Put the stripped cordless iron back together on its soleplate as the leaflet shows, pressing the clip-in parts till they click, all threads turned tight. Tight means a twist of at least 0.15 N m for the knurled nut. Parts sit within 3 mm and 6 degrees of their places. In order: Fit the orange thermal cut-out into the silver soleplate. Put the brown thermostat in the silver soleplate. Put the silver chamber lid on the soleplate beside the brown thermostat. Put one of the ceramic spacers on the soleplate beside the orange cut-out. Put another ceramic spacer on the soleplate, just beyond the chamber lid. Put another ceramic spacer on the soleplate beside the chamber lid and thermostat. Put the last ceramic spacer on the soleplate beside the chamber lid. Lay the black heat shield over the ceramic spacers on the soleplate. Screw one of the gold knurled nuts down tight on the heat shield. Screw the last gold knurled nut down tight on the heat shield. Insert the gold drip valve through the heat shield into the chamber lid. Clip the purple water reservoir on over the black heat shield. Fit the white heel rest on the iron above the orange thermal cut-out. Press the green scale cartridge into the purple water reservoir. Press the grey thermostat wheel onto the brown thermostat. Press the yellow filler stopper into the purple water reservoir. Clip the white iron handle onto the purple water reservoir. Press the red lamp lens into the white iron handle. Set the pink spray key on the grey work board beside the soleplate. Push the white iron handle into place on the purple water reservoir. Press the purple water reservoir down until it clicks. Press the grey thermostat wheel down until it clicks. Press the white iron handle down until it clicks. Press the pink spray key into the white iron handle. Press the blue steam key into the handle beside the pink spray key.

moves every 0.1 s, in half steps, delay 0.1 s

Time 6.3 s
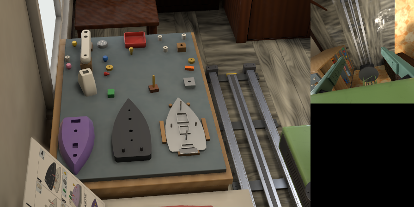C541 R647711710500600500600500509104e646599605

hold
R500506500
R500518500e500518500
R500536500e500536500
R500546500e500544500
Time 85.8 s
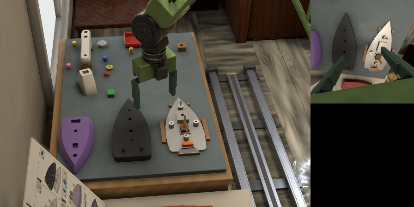C541 R496739527501600501590499543104e558588484

R440500506501536502500
R444514506498536501500
R450538504498536501500
R467550503501528502500
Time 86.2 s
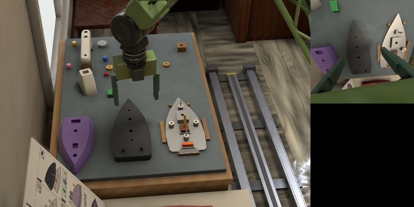C541 R484743528500600500599500516104e549594486

R484548503501516502500
R494538501
R498524501500502500500
R500510500
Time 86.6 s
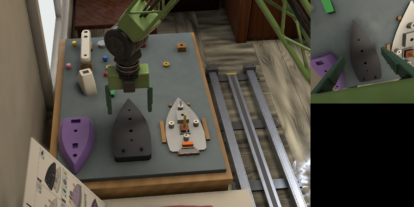C541 R481751529500600500600500508104e544599488

hold
R500502500
hold
hold
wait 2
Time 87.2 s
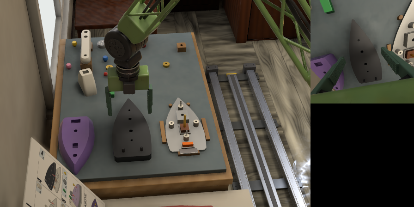C541 R481751529500600500600500508104e544599489

hold
R500514500
R498530501
R498540501
R500538500
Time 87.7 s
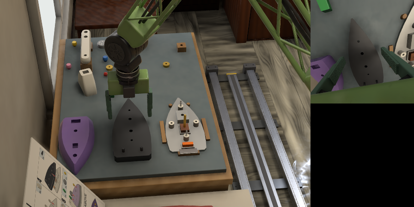C541 R481757529500600500600500508104e541602490

R500532500
R500526500
R500514500
hold
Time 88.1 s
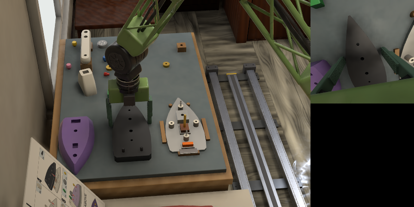C541 R481763529500600500600500508104e538605492

hold
R502498499500498500480
hold
R500500500500500500500
hold
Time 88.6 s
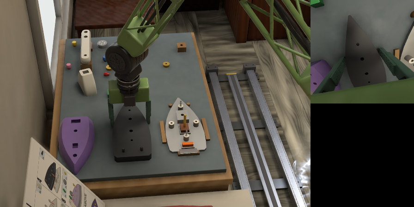C541 R481762529500600500600500509092e538605492

hold
hold
hold
hold
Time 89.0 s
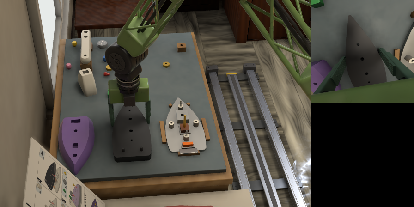C541 R481762529500600500600500509092e538605492

R500474500
R504446500
R517422499
R534416503
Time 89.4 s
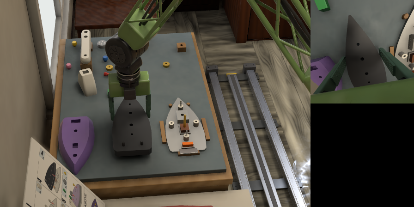C541 R483752529500600501600500509092e544599489

R559424505
R577444507
R588470508
R597488509
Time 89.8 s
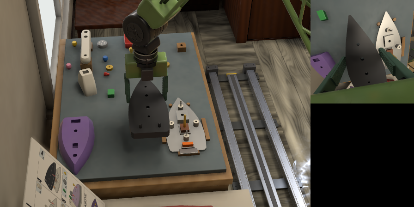C541 R499740530500600501600500509092e559588486

R597502509
R590510507
R565518505
R538520503
